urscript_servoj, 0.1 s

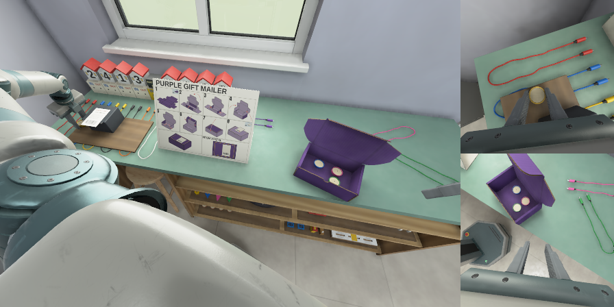R joints 87 65 -86 112 91 -80 3, 573 -342 1001, 13 17 -98, 70 -71 -3, 40. L joints 60 89 -101 48 100 -49 62, 264 1002 830, -5 34 -94, 99 17 1, 40. Torso joints 736. Base. Head 31 54. Camera 116 40 1451, 49 30 -82, 52 -85 0
servoj([1.5204, 1.1266, -1.4945, 1.9510, 1.5812, -1.3879, 0.0495]) # right
rq_move(174) # right
servoj([1.0462, 1.5585, -1.7674, 0.8373, 1.7528, -0.8470, 1.0787]) # left
rq_move(175) # left
set_torso([0.736])
set_base([0.000, 0.000, 0.0000])
set_head([0.5494, 0.9501])

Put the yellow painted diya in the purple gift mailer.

servoj([1.5202, 1.1292, -1.4943, 1.9528, 1.5813, -1.3871, 0.0488]) # right
servoj([1.1268, 1.6437, -1.6517, 0.9350, 1.5962, -0.9874, 1.1144]) # left
rq_move(183) # left
set_base([0.000, 0.000, 0.0002])
